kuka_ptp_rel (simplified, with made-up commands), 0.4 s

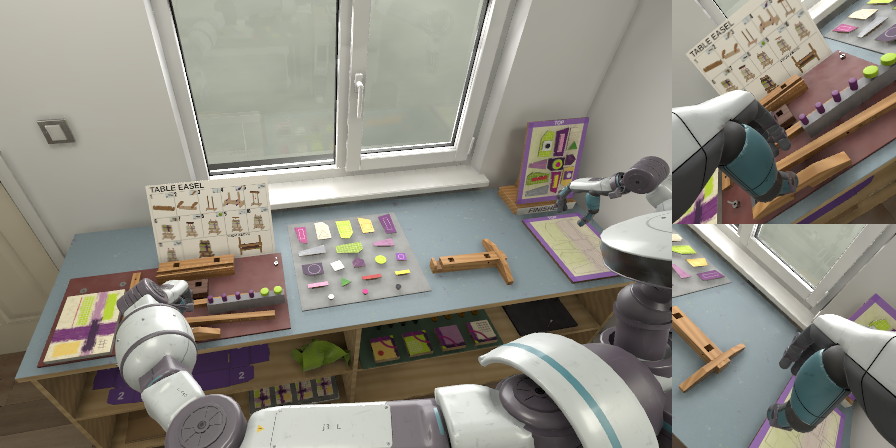R joints 11 67 26 118 66 -75 14, 576 -540 277, 0 0 -100, 100 5 0, 56, tips 21 20 153, 30 96 154, 6 97 154. L joints 88 69 -76 61 110 -45 -38, 772 693 127, 1 -1 -100, -95 30 -1, 33, tips 21 -31 153, 30 -85 154, 6 -85 154. Torso joints 478. Base. Camera -36 579 1112, 68 -31 -67, -39 -92 2

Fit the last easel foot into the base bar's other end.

R: PTP_REL {A1 -0.10, A2 -0.09, A3 0.16, A4 0.08, A5 -0.02, A6 -0.07, A7 -0.03}
R: GRIP(56.7)
L: PTP_REL {A1 -1.50, A2 -2.13, A3 -1.22, A4 -4.84, A5 2.13, A6 2.29, A7 -1.62}
